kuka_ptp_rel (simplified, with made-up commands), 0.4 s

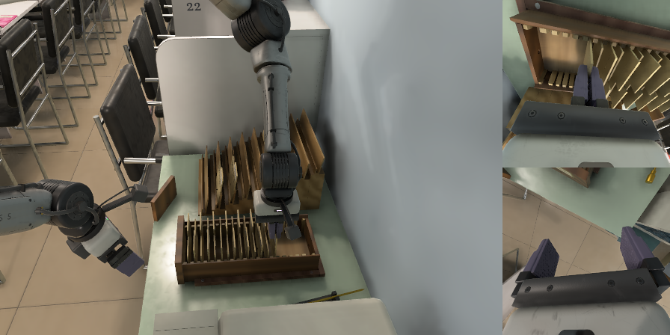R joints 56 17 -126 100 30 -38 30, 275 11 197, 2 39 -92, 100 -5 0, 94. L joints 31 42 -79 74 52 -52 3, 395 322 116, 0 1 -100, -63 -78 0, 3. Torso joints 683. Base. Camera 800 -163 780, -56 56 -61, 70 71 1

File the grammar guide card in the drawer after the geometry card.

L: PTP_REL {A1 -0.60, A2 -2.09, A3 0.02, A4 -4.20, A5 0.63, A6 1.84, A7 -1.88}
L: GRIP(13.7)
